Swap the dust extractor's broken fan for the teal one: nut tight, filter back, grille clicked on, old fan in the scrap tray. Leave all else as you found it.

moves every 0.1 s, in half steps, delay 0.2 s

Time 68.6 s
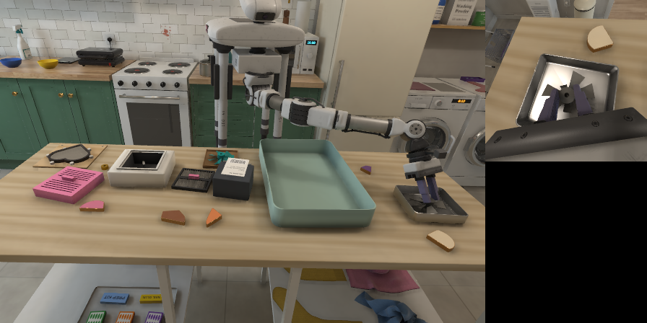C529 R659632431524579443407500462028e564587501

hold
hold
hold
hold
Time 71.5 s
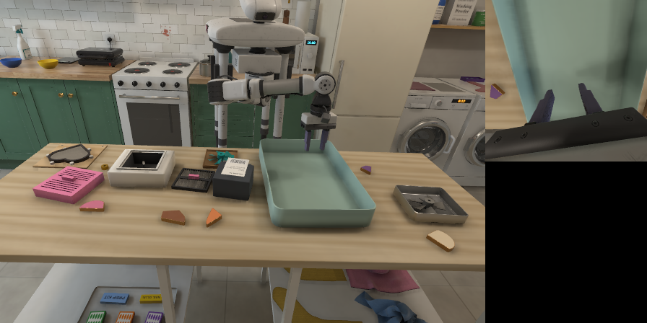C529 R567612480501600497401500483047e483571507

R496502502
hold
hold
hold
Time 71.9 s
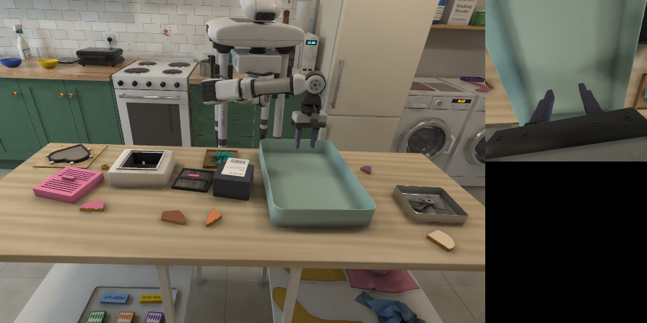C529 R564612482500600500401500483047e480572508

B499498500
B498495500
B495490500
B493484500
B490479500
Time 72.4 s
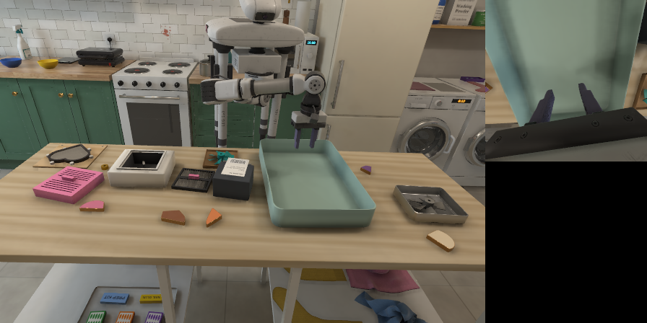C529 R563612482500600500401500483047e478572509

B488474499
B486470499
B485466500
B483462500
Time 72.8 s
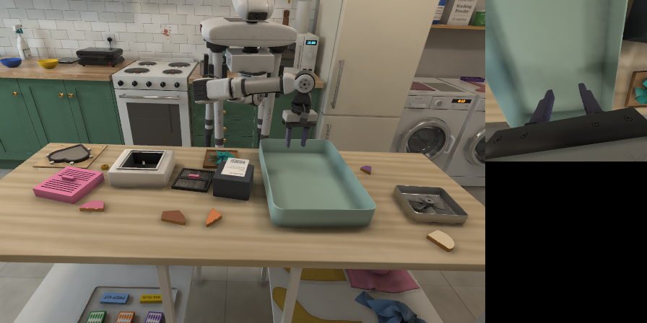C529 R553612485500600500401500484047e467572512

B482460499
B481458499
B480457500
B480456500
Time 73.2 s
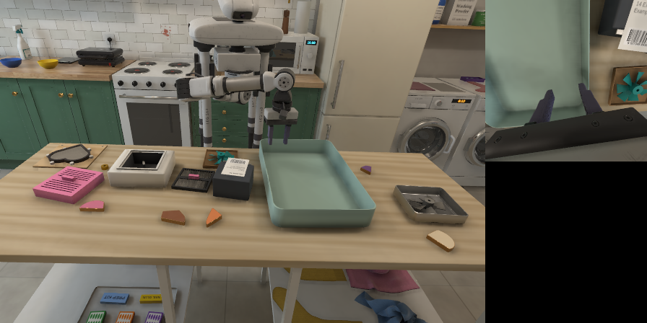C529 R536612489500600500401500484047e449572517

B480456499
B480456499
B481458500
B482460500
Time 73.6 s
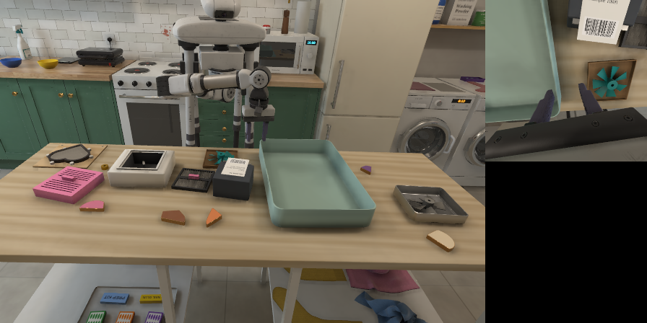C529 R516612494500600500401500484047e430572522

B483463499
B484466499
B487471500
B489475500
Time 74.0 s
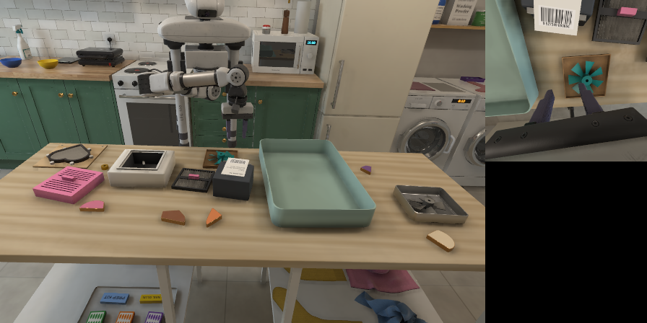C529 R498612499500600500401500484047e412572527

B491480500
B493485500
B495490500
hold
